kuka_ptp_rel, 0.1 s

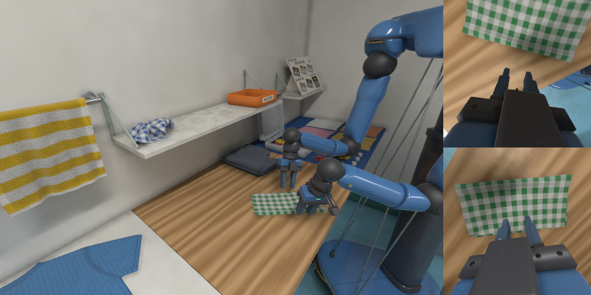R joints -7 5 109 16 -103 -79, 482 -106 852, 14 29 -95, 99 0 14, 33. L joints -14 6 107 15 -102 -73, 482 60 852, 13 -29 -95, -99 0 -14, 33. Torso joints 662. Base. Camera 811 650 1408, -6 -91 -41, -99 9 -6

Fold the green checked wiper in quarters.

R: PTP_REL {A1 0.23, A2 1.24, A3 -1.39, A4 -0.15, A5 -0.57, A6 -0.16}
R: GRIP(36.1)
L: PTP_REL {A1 -0.28, A2 1.54, A3 -2.00, A4 0.39, A5 0.03, A6 0.45}
L: GRIP(35.9)
